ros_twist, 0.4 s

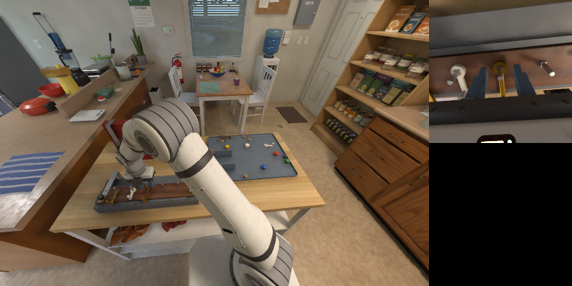R 413 423 104, 1 0 -100, -4 -100 0, 40. Base. Camera 6 141 731, 73 -9 -68, -12 -99 0

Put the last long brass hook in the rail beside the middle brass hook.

twist: {linear: {x: 0.092, y: -0.115, z: 0.185}, angular: {x: 0.00, y: -0.01, z: -0.27}}
gripper: {position: 0.040}
cmd_vel: {linear: {x: 0.000, y: 0.000}, angular: {z: 0.000}}
